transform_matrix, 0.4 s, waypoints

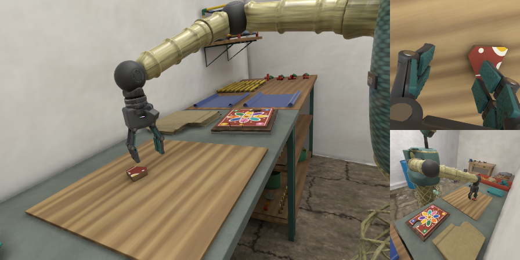R 764 20 69, -1 -1 -100, 59 80 -1, 67. Base. Camera 328 579 344, 41 -86 -31, -91 -38 -13
matrix: -0.805 0.593 -0.006 0.764 0.593 0.805 -0.008 0.020 0.000 -0.010 -1.000 0.069; gripper: 0.067
base: 0.000 0.000 0.000

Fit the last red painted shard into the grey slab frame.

matrix: -0.829 0.560 0.001 0.785 0.560 0.829 -0.005 0.061 -0.004 -0.003 -1.000 0.054
